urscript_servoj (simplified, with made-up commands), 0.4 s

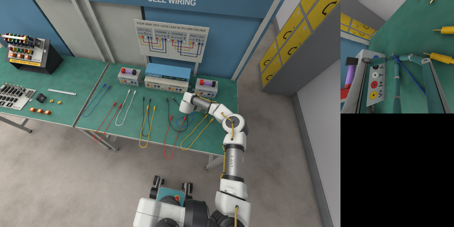R joints 101 8 -124 64 -124 80 116, 783 -167 14, 55 -59 -59, -40 43 -81, 16, tips 0 -15 199, 14 6 199, -13 6 199. Torso joints 279. Base. Camera 127 9 986, 47 10 -88, 20 -98 0
servoj([1.7642, 0.1310, -2.1682, 1.1214, -2.1593, 1.3938, 2.0254])
rq_move(231)
set_thumb([0.000, -0.015, 0.199])
set_index([0.014, 0.006, 0.199])
set_middle([-0.013, 0.006, 0.199])
set_torso([0.279])
set_base([0.000, 0.000, 0.0000])

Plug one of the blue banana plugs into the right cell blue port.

servoj([1.7605, 0.1305, -2.1687, 1.1179, -2.1618, 1.3899, 2.0254])
rq_move(243)
set_thumb([0.000, -0.010, 0.199])
set_index([0.010, 0.006, 0.199])
set_middle([-0.008, 0.005, 0.199])
set_base([0.000, 0.000, -0.0002])
